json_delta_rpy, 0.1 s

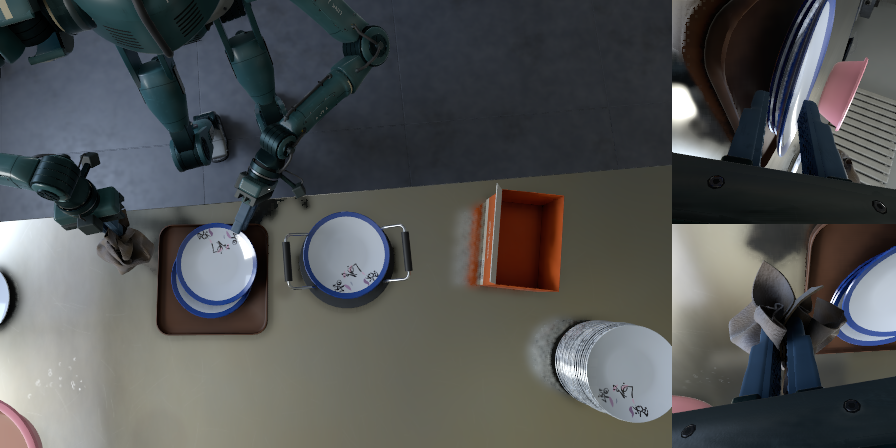R 461 -210 961, 31 -3 -95, 7 100 -1, 7. L 507 21 853, 64 -66 -40, 27 -30 92, 24. Base. Camera 716 200 2000, -13 2 -99, 29 96 -2

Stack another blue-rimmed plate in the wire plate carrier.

{"right": {"grip": 0.05}, "left": {"position": {"x": 4.5, "y": -4.3, "z": -3.0}}}
